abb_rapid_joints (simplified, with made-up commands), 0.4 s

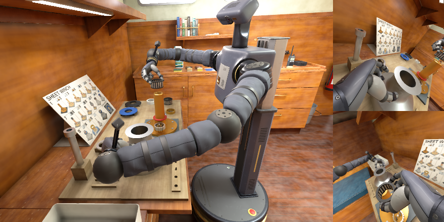R joints 94 48 -85 108 124 -40 32, 468 -2 273, -46 67 -59, 82 57 0, 41, tips 15 8 124, 15 83 125, 7 45 63, -10 42 56, -22 41 51. L joints 73 51 -75 40 150 -90 -25, 580 343 144, -46 -75 -47, -86 51 1, 44, tips 15 -6 125, 15 -87 126, 6 -43 74, -10 -40 66, -21 -40 59. Torso joints 642. Base. Camera 454 867 510, -4 -90 -43, -100 6 -4
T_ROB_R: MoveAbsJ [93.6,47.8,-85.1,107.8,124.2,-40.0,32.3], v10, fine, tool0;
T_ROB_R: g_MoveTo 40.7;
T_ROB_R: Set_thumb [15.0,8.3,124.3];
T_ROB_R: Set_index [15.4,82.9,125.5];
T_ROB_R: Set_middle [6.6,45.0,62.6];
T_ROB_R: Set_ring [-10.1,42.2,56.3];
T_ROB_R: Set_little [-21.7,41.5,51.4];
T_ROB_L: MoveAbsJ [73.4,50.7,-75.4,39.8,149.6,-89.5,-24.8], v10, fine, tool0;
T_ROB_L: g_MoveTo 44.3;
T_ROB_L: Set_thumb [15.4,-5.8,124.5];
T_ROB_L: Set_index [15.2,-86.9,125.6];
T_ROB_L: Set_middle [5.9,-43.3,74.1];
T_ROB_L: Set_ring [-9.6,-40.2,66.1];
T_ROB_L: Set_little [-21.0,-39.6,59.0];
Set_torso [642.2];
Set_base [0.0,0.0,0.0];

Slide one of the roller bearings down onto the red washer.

T_ROB_R: MoveAbsJ [96.9,40.8,-89.2,108.1,116.6,-34.9,41.6], v150, fine, tool0;
T_ROB_R: g_MoveTo 25.6;
T_ROB_R: Set_thumb [15.5,20.3,124.4];
T_ROB_R: Set_index [16.4,70.0,123.7];
T_ROB_R: Set_middle [6.6,45.0,62.5];
T_ROB_R: Set_ring [-10.6,41.7,56.7];
T_ROB_R: Set_little [-21.3,41.5,51.4];
T_ROB_L: MoveAbsJ [73.4,50.8,-75.4,40.2,149.6,-89.3,-24.7], v10, fine, tool0;
T_ROB_L: g_MoveTo 44.2;
T_ROB_L: Set_thumb [15.4,-5.3,124.5];
T_ROB_L: Set_index [15.2,-87.0,125.5];
T_ROB_L: Set_middle [5.7,-43.5,73.8];
T_ROB_L: Set_ring [-9.7,-40.1,65.9];
T_ROB_L: Set_little [-20.7,-39.6,59.0];
